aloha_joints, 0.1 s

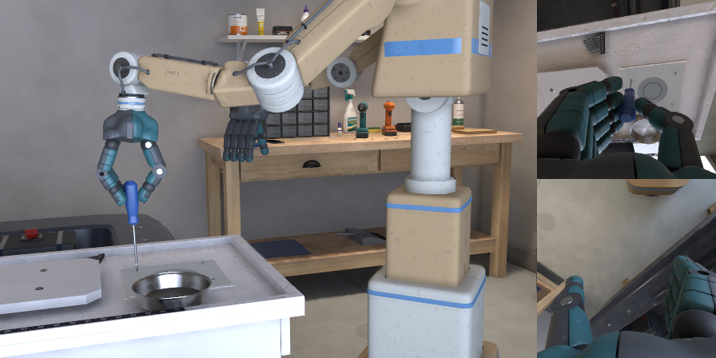R joints 51 12 46 14 -95 -84, 661 -242 187, 0 0 -100, 0 100 0, 156, tips 0 -96 181, 43 93 184, 14 93 184, -14 93 184, -43 93 184. L joints 27 39 70 34 -97 34, 546 509 185, 4 6 -100, -78 -62 -7, 19, tips 0 28 180, 43 -17 183, 14 -17 183, -14 -18 183, -43 -17 183. Torso joints 687. Camera -326 1503 415, 46 -87 -16, -88 -47 -2
[0.465, 0.678, 1.225, 0.589, -1.692, 0.586, 0.12, 0.000, 0.028, 0.180, 0.043, -0.017, 0.183, 0.014, -0.017, 0.183, -0.014, -0.018, 0.183, -0.043, -0.017, 0.183, 0.882, 0.205, 0.808, 0.237, -1.663, -1.472, 1.00, 0.000, -0.096, 0.181, 0.043, 0.093, 0.184, 0.014, 0.093, 0.184, -0.014, 0.093, 0.184, -0.043, 0.093, 0.184, 0.687]

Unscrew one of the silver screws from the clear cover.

[0.489, 0.662, 1.173, 0.555, -1.699, 1.062, 0.03, 0.000, 0.008, 0.173, 0.043, -0.009, 0.180, 0.014, -0.005, 0.178, -0.014, -0.005, 0.178, -0.043, -0.009, 0.180, 0.883, 0.205, 0.807, 0.237, -1.663, -1.472, 1.00, 0.000, -0.096, 0.181, 0.043, 0.093, 0.184, 0.014, 0.093, 0.184, -0.014, 0.093, 0.184, -0.043, 0.093, 0.184, 0.686]
